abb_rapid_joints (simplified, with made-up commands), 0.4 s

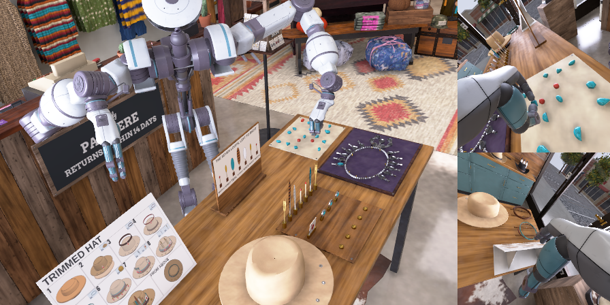R joints 96 59 -46 110 -115 94 -140, 720 -324 388, 0 0 -100, 100 0 0, 119, tips 21 -14 152, 30 130 154, 6 130 155. L joints 79 115 -94 120 132 -32 -77, 335 558 42, 1 0 -100, -68 73 0, 1, tips 24 -42 133, 27 -72 135, 9 -55 85. Torso joints 480. Base. Camera 1797 -195 1067, -81 17 -56, 27 96 -10
T_ROB_R: MoveAbsJ [95.8,58.6,-45.7,110.3,-115.3,93.8,-139.8], v10, fine, tool0;
T_ROB_R: g_MoveTo 119.0;
T_ROB_R: Set_thumb [21.3,-13.6,151.9];
T_ROB_R: Set_index [29.9,129.6,153.6];
T_ROB_R: Set_middle [5.7,130.3,154.5];
T_ROB_L: MoveAbsJ [79.5,115.0,-94.2,120.1,131.7,-32.0,-77.0], v10, fine, tool0;
T_ROB_L: g_MoveTo 1.4;
T_ROB_L: Set_thumb [24.2,-41.9,133.2];
T_ROB_L: Set_index [26.8,-72.4,135.4];
T_ROB_L: Set_middle [8.6,-55.0,84.6];
Set_torso [479.6];
Set_base [0.0,0.0,0.0];

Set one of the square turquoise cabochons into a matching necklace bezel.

T_ROB_R: MoveAbsJ [95.8,58.6,-45.8,110.2,-115.3,93.8,-139.8], v10, fine, tool0;
T_ROB_R: Set_thumb [21.2,-13.5,151.9];
T_ROB_L: MoveAbsJ [81.7,103.2,-88.0,104.3,132.6,-45.0,-80.3], v300, fine, tool0;
T_ROB_L: g_MoveTo 0.0;
T_ROB_L: Set_thumb [24.7,-44.9,132.1];
T_ROB_L: Set_index [27.9,-69.6,134.1];
T_ROB_L: Set_middle [8.6,-54.8,84.7];
